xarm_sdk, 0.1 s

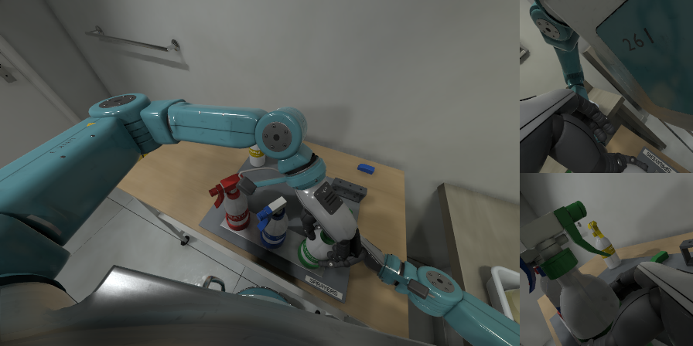R 287 -111 930, -21 93 -31, 98 22 0, 62, tips 15 7 125, 21 83 125, 4 84 125. L 248 -81 1061, -10 -14 -98, 56 81 -18, 30, tips 15 -24 124, 21 -69 125, 4 -70 125. Base. Camera 128 15 1398, 61 12 -78, 20 -98 0
right.set_servo_cartesian([286.6, -111.0, 929.7, 180.0, -71.9, 102.8])
right.set_gripper_position(545)
right.move_thumb(15.4, 6.8, 124.6)
right.move_index(21.0, 82.6, 125.3)
right.move_middle(3.9, 84.1, 125.2)
left.set_servo_cartesian([247.8, -81.3, 1060.8, -169.8, -0.3, 145.5])
left.set_gripper_position(267)
left.move_thumb(15.0, -24.0, 124.3)
left.move_index(21.1, -68.8, 125.2)
left.move_middle(4.0, -69.5, 125.2)
base.move(0.0, 0.0, 0.0)

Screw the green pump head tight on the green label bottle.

right.set_servo_cartesian([286.7, -111.1, 929.8, 180.0, -71.9, 102.8])
right.set_gripper_position(410)
right.move_thumb(16.2, 24.2, 123.7)
right.move_index(20.9, 69.2, 124.4)
right.move_middle(3.9, 75.7, 124.3)
left.set_servo_cartesian([252.9, -76.2, 1060.8, -169.8, -0.3, 145.4])
left.set_gripper_position(193)
left.move_thumb(15.0, -28.9, 124.3)
left.move_index(21.1, -64.8, 125.2)
left.move_middle(4.0, -64.5, 125.2)
base.move(0.0, 0.1, 0.0)
